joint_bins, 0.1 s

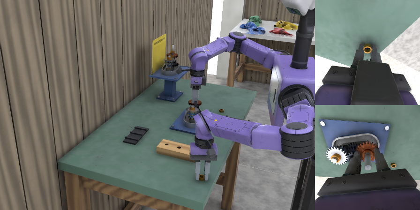R joints 105 41 81 108 67 105 29, 468 -125 106, 1 0 -100, 4 -100 0, 37. L joints 147 83 22 127 -65 -100 -8, 384 370 18, -2 12 -99, -98 -18 0, 22. Torso joints 715. Base. Camera 337 1485 807, 17 -89 -42, -98 -20 2

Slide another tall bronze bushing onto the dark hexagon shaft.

134 127 129 126 131 134 124 102 130 118 132 128 138 129 131 50 128 128 128 128
